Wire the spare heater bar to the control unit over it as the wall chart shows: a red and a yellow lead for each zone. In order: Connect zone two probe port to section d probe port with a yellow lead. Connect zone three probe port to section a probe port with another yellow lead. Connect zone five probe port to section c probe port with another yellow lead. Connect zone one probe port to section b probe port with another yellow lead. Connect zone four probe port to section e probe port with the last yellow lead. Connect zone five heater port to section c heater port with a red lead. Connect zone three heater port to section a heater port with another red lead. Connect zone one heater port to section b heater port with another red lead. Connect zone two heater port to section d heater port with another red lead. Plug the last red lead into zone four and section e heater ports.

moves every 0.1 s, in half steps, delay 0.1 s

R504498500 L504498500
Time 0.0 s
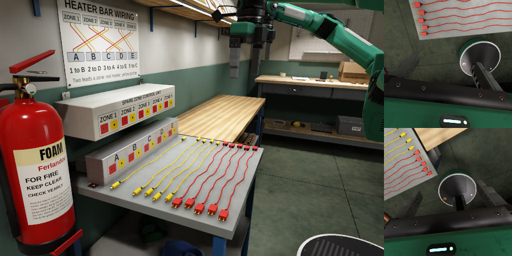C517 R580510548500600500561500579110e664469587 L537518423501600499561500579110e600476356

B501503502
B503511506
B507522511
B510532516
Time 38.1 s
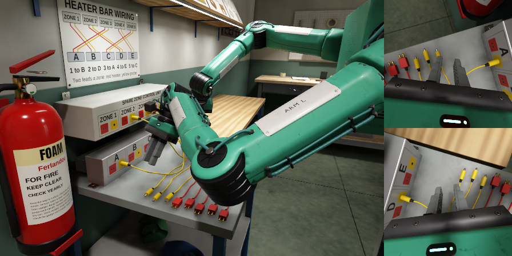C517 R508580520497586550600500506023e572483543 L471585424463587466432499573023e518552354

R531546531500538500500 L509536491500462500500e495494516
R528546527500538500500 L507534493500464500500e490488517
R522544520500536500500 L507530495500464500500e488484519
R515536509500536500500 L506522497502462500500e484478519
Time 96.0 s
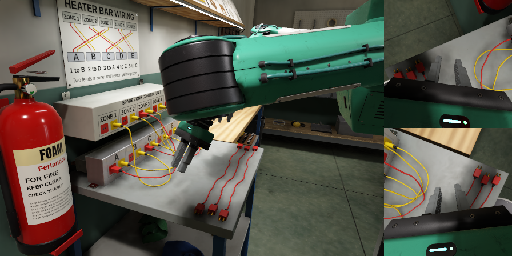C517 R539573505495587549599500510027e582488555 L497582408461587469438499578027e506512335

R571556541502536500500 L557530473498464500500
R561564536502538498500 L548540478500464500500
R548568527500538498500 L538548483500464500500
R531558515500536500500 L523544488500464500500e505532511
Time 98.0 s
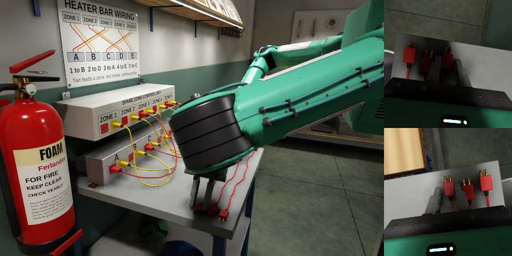C517 R556605518519587546593500463027e589508559 L509605400480587454408500540027e510528336

R500500498500500502473 L502500500500500500473
hold
R500500500
R500500500500500500500
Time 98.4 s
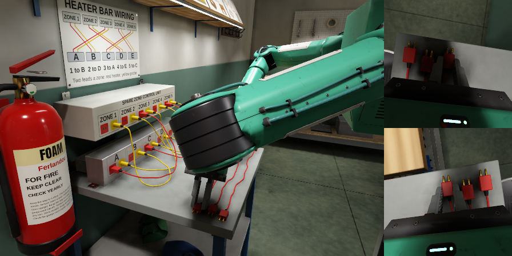C517 R556605517518587546593500463020e589508559 L509605400480587454408500540020e510528337

hold
hold
R486476501500492500500e492480497 L491488505500506500500
R472452501500484500500e492462499 L481476510500516500500
R456430496500476500500e488454495 L472462518500524500500
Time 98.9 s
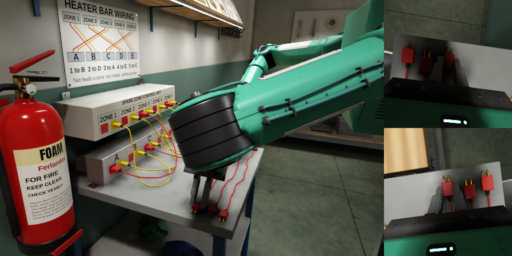C517 R554601518516587547594500467020e588507559 L507604401479587455410500543020e510528337

R447418489500470500500e483446490 L470454521500530500500
R440416478500468500500 L466450523502532500500e487462505
R437422470500468500500 L464452521500534500500e488458503
R431428459500466500500 L462452523500534500500
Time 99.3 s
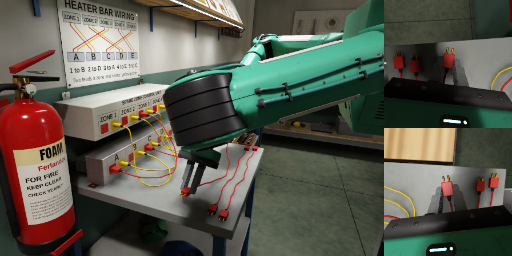C517 R542585514506587549599500489020e585495557 L499594405469587461422500562020e507521337

R430440449502466500500 L462454523500534500500
R429448439502466502500 L462454523500534502500
R430456433500466502500 L462454523502532502500
R430468429500466500500 L460456522502532500500
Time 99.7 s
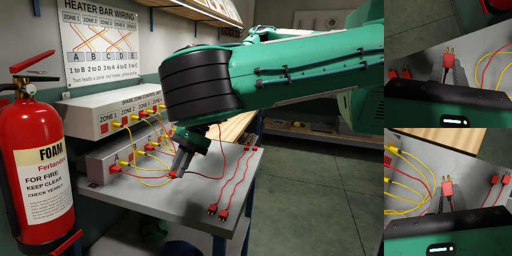C517 R526572503492586550599500515020e577487549 L491585411460587471441500581020e506513337

R428478427500466500500 L460456524500534500500e497464494
R427488423500466502500 L460458524500534500500e498468498
R429494423500466502500 L458458524500532500500e499470494
R429504423500466500500 L456462524502532502500
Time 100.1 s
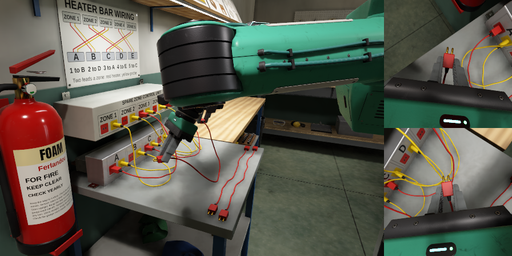C517 R507568484478586546590500543020e564485533 L480574417453587483466500594020e505503335

R429514425498466500500 L456464524500534502500
R426520429498466502500 L453464526500534500500
R428528433500466502500 L453468526502534500500
R428536437500466502500 L451472528502534502500e500480500
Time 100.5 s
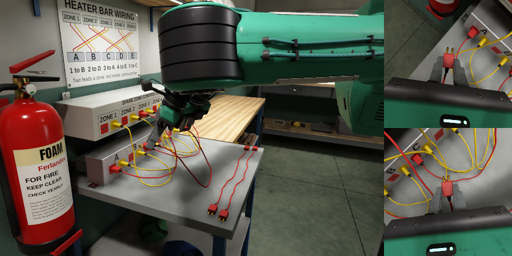C517 R493572469469587539578500562020e558489523 L470568421451587494488500599020e505500333

R425544441500466502500 L449474527500534502500e498482504
R426552451500466502500 L449478527500534500500e497492506
R427558459498466502500 L449486527500532500500e497498506
R427562467498466500500 L449492529502532502500e495500512
